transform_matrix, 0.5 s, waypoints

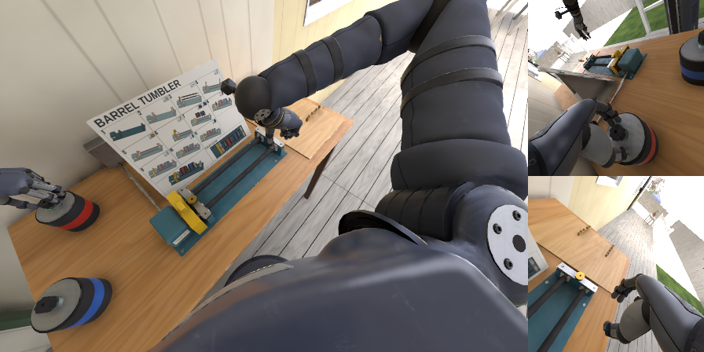R 427 -226 1016, 0 0 -100, 38 -92 0, 42, tips 15 18 124, 23 75 125, 6 75 125, -10 40 66, -22 39 60. L 540 431 958, 0 1 -100, 11 99 1, 42, tips 15 -19 124, 24 -75 126, 6 -76 125, -10 -41 64, -22 -40 57. Base. Camera 112 -29 1407, 47 -22 -85, -43 -90 0
right matrix: 0.924 0.382 -0.005 0.427 0.382 -0.924 0.002 -0.226 -0.003 -0.004 -1.000 1.016; gripper: 0.042; thumb: 0.015 0.018 0.124; index: 0.023 0.075 0.125; middle: 0.006 0.075 0.125; ring: -0.010 0.040 0.066; little: -0.022 0.039 0.060
left matrix: -0.994 0.112 0.001 0.540 0.112 0.994 0.014 0.431 0.001 0.014 -1.000 0.958; gripper: 0.042; thumb: 0.015 -0.019 0.124; index: 0.024 -0.075 0.126; middle: 0.006 -0.076 0.125; ring: -0.010 -0.041 0.064; little: -0.022 -0.040 0.057
base: 0.000 0.000 0.000

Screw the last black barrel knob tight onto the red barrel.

right matrix: 0.923 0.386 -0.002 0.427 0.386 -0.923 -0.001 -0.226 -0.002 0.000 -1.000 1.016; thumb: 0.015 0.019 0.124; index: 0.024 0.076 0.126; ring: -0.010 0.040 0.065; little: -0.021 0.039 0.059
left matrix: -0.622 -0.783 -0.005 0.539 -0.783 0.622 0.000 0.431 0.003 0.004 -1.000 0.959; gripper: 0.041; thumb: 0.015 -0.018 0.124; middle: 0.006 -0.075 0.125; ring: -0.010 -0.040 0.065; little: -0.021 -0.039 0.060
